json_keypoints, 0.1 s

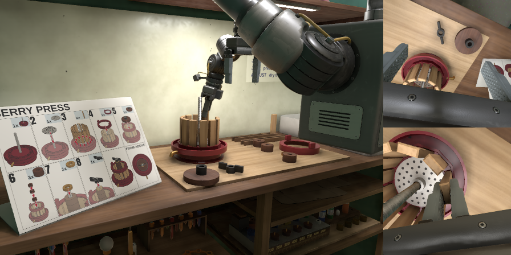R 657 28 974, 21 13 -97, 53 -85 0, 11. L 363 134 1132, 0 0 -100, 0 100 0, 110. Base. Camera -278 831 1169, 77 -60 -20, -61 -79 2
{"right": {"points": [632.8, 12.2, 1090.7, 649.3, 40.8, 974.3, 665.7, 14.5, 974.3]}, "left": {"points": [362.9, 133.7, 1251.8, 362.8, 198.6, 1131.7, 363.0, 68.6, 1131.8]}, "base": [0.0, 0.0, 0.000]}

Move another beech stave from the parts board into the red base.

{"right": {"points": [632.6, 12.7, 1078.1, 652.0, 36.6, 961.7, 662.5, 19.7, 961.7]}, "left": {"points": [362.7, 133.9, 1251.8, 362.6, 198.8, 1131.8, 362.8, 68.8, 1131.9]}}
